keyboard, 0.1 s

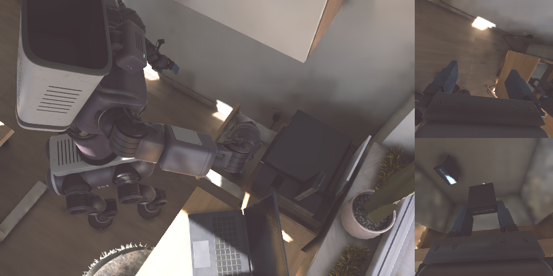R 197 1664 733, 23 96 -16, 54 1 84, 49. L -207 1577 1140, 51 86 4, 79 -45 -42, 94. Camera 1825, -1 90 43, 100 1 0

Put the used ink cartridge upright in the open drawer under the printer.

R> d1 f20 x10
